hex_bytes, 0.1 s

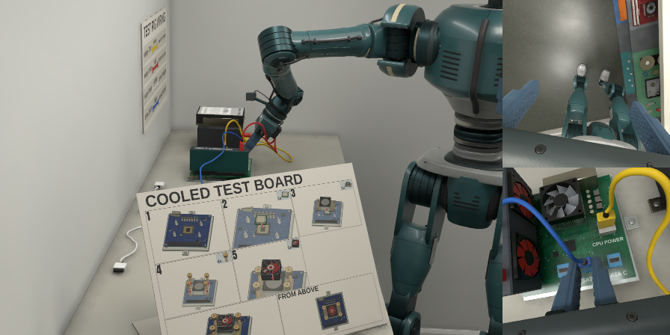R 5 615 1939, -57 82 1, 3 1 100, 15. L 560 325 1325, 0 100 0, -87 0 49, 110. Base. Camera 678, 1 33 95, 100 -3 0

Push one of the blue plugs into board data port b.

7EE80981F800800800FFF800800800800800800000800800800
